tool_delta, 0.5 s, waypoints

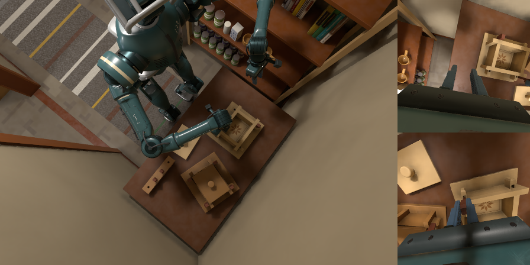R 98 1014 158, 0 100 0, 62 1 78, 13. L 280 935 378, 25 94 -24, -62 -4 -78, 32. Base. Camera 1152, 0 99 13, 100 0 0

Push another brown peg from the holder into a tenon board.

R499499522500500500487 B500500500
